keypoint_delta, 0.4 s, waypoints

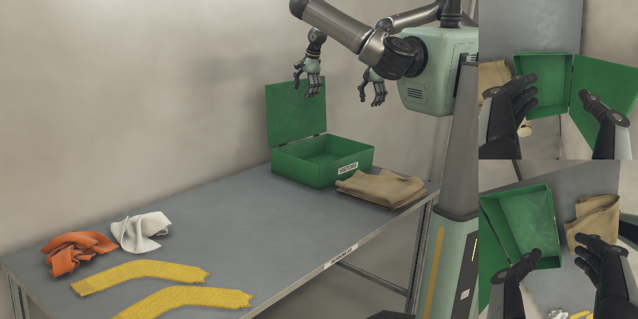R 578 444 2031, -3 100 3, 61 4 -79, 53, tips 0 -36 145, 23 35 147, 0 35 147, -23 34 147. L 280 393 1988, -15 97 19, -60 -24 76, 66, tips 0 43 145, 23 -41 146, 0 -41 146, -23 -41 146. Base. Camera 814, 1 34 94, 100 -2 0

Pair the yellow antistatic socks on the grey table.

R490494510502502504504500489t500497500i500502500m500502500r500503500 L514517459514511492519497474t500504500i500497500m500497500r500497500 B500500500
